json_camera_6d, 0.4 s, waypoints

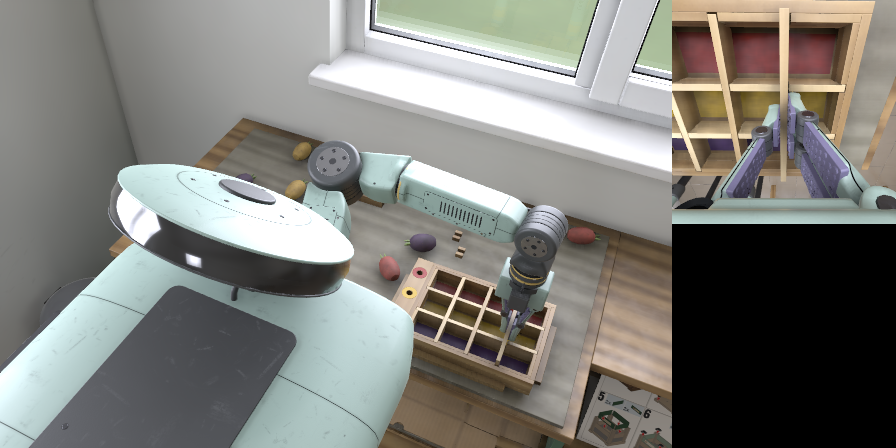R 326 190 1167, 0 71 70, 90 31 -31, 6. Base. Camera 1014, 0 -71 -70
{"arm": {"position": [0.326, 0.190, 1.167], "rotation": [0.433, -0.633, 0.641, 0.901, 0.307, -0.306], "gripper": 0.006}, "base": [0.000, 0.000, 0.000]}

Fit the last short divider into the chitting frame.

{"arm": {"position": [0.328, 0.193, 1.170], "rotation": [0.433, -0.633, 0.641, 0.901, 0.307, -0.306], "gripper": 0.000}, "base": [0.000, 0.000, 0.000]}
